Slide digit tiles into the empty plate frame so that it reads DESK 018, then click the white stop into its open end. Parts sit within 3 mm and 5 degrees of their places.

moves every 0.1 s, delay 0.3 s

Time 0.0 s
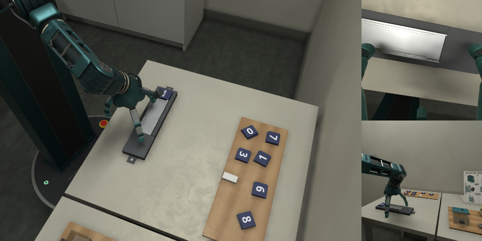C554 R465702401505600500435504424148t500416653i573542653m427542653e408619431

hold
R502496500t500506500i495497500m505497500
R504490500t500512500i490494500m510494500
R511484499497500499500t500511500i490494500m510494500
R521479499494499497500t500509500i491495500m509495500
R532475499491498496500t500506500i491495500m509495500
R540472498490498496500t500505500i491495500m509495500
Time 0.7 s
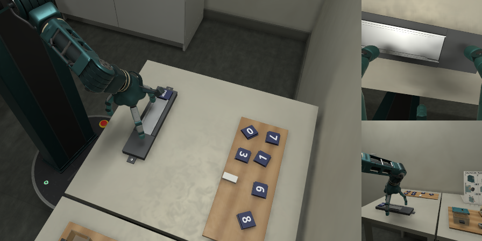C554 R467698400506600499435503424130t500426653i564537653m436537653e407619431

R546472498489499496500t500505500i491495500m509495500
R548474498490499496500t500507500i491495500m509495500
R548475498490498495500t500508500i491495500m509495500
R549476497490498495500t500508500i490494500m510494500
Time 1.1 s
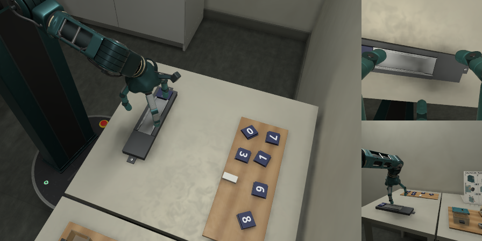C554 R483687399511598485437495423110t500434653i553531653m447531653e410619428

R549477497490498495500t500508500i490494500m510494500
R549477498490498496500t500508500i490494500m510494500
R549477498490499496500t500508500i490494500m510494500
R549478498490499496500t500509500i495497500m505497500
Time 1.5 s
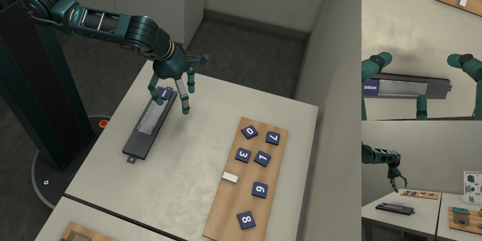C554 R504676397518594471438487423086t500444653i542524653m458524653e421619424

R550479497490498495500t500512500i495497500m505497500
R550479497490498495500t500512500i496498500m504498500
R549478497489498495500t500504499i493496498m507496498
R549479498489498495500t500514495i479488492m521488492
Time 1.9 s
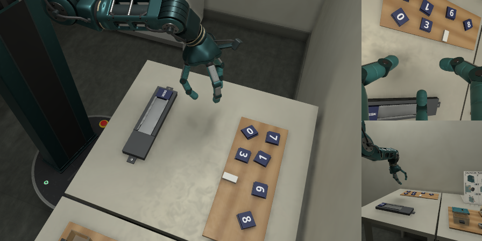C554 R525667396524587457439479424066t500455653i534520653m466520653e436615422

R545481498489498495500t500503499i497498499m503498499
R540483498490498496500t500511498i492495497m508495497
R530487499492498497500t500497503i511506504m489506504
R521491500494499497500t500497502
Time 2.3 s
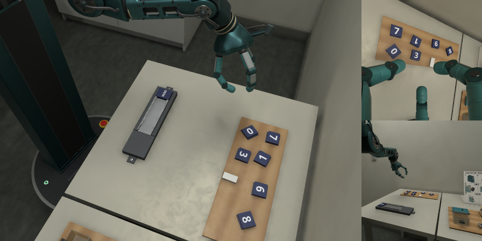C554 R546658394530577444439471426035t500468650i520511649m480511649e452608422

R511495499496499498500
R504497499
R501499500
hold
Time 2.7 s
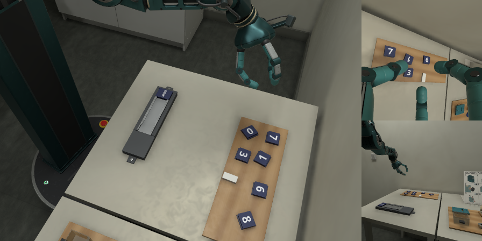C554 R556654394534571438439466428051t500465653i529517652m471517652e460603423

hold
R500502500
R500506500e499507500
R500512500e499514500
R500518500e499520500
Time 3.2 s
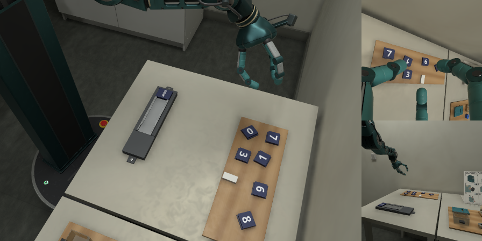C554 R556653394534570438439466428053t500465653i530517653m470517653e460603423

R500523500e500522500
R500528500e500523500
R500528500e500522500
R500525500e500522500
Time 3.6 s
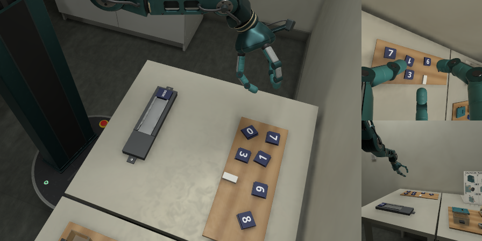C554 R556660394534570438439466428053t500465653i530517653m470517653e460611423

R500521500e500522500
R500521500e499522500
R500521500e499522500
R500522500e499522500
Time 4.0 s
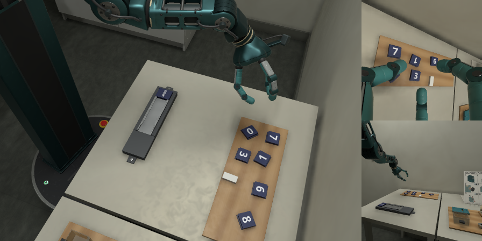C554 R556671394534570438439466428053t500465653i530517653m470517653e460620423

R500521500e499522500
R500522500e500522500
R500522500e500522500
R500521500e500522500
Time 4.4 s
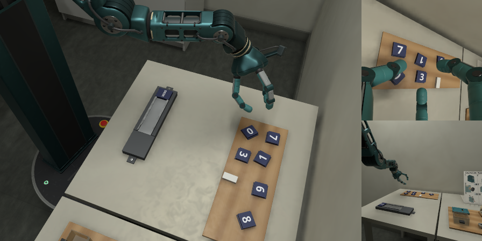C554 R556680394534570438439466428053t500465653i530517653m470517653e460629423

R500520500e499522500
R500520500e499522500
R500518500e499522500
R500513500e499519500
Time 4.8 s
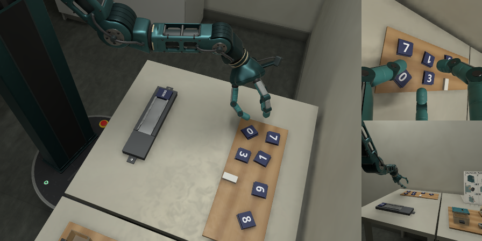C554 R556689394534570438439466428053t500465653i530517653m470517653e460639423

hold
hold
hold
hold
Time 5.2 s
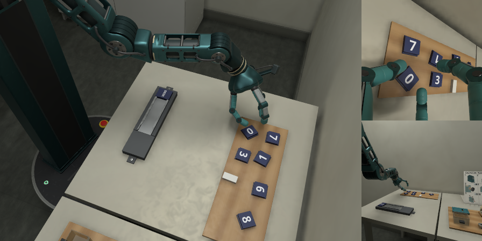C554 R556696394534570438439466428053t500465653i530517653m470517653e460646423

hold
R498505496
R496510493500501499500
R494513491
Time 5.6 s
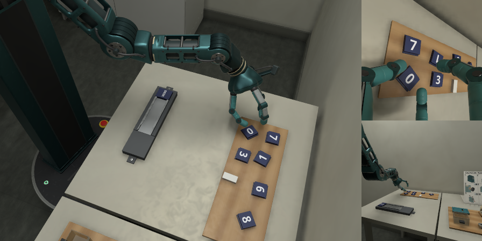C554 R556696394534570438439466428053t500465653i530517653m470517653e460646423

R495513492
R497513495
R499513499
R500511500
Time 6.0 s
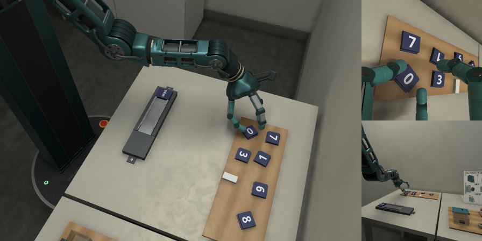C554 R554700391534570438438467429053t500465653i530517653m470517653e458647422

R500509501
R500506500
R500505500
hold
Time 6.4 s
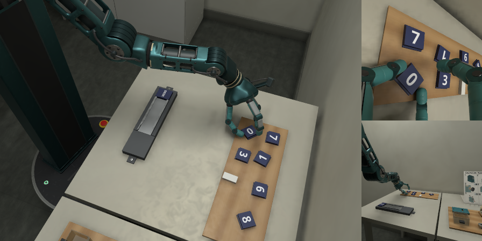C554 R554705390534570437438467429053t500465653i530517653m470517652e459646422

hold
R500506501500500502500t500503500i497498500m502499501
R499507501500500503500t500505500i495497500m504498500
R498507500500500503500t500505500
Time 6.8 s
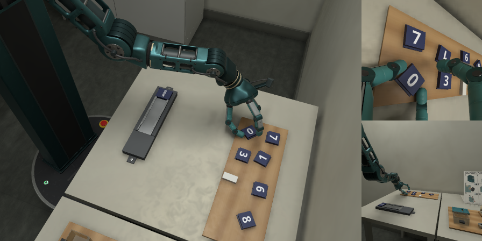C554 R554705390535570437438467429052t500465652i530517653m471517652e459646422

Rt500499500i495497500m500500501
Rt500500501i499499500m501500500
Rt500503499i496497498m505497498
R498502500t500504499i496498498m506497498
